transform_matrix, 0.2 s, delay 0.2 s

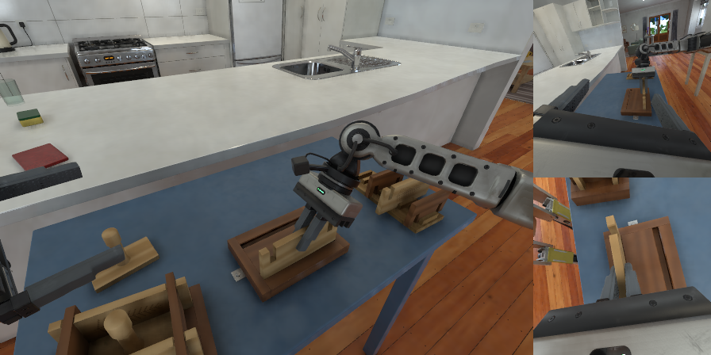R 416 -190 72, -12 52 -85, 97 23 0, 12. L 381 89 255, 42 -90 -7, -85 -37 -38, 110. Base. Camera 124 -28 445, 78 -26 -57, -32 -95 0
right matrix: -0.198 0.972 -0.123 0.416 0.823 0.233 0.518 -0.190 0.532 0.001 -0.847 0.072; gripper: 0.012
left matrix: -0.319 -0.848 0.423 0.381 -0.220 -0.368 -0.904 0.089 0.922 -0.382 -0.070 0.255; gripper: 0.110
base: 0.000 0.000 0.000

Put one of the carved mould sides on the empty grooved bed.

right matrix: -0.193 0.972 -0.132 0.416 0.806 0.234 0.543 -0.191 0.559 -0.001 -0.829 0.066; gripper: 0.000
left matrix: -0.319 -0.848 0.423 0.381 -0.220 -0.367 -0.904 0.089 0.922 -0.382 -0.070 0.255
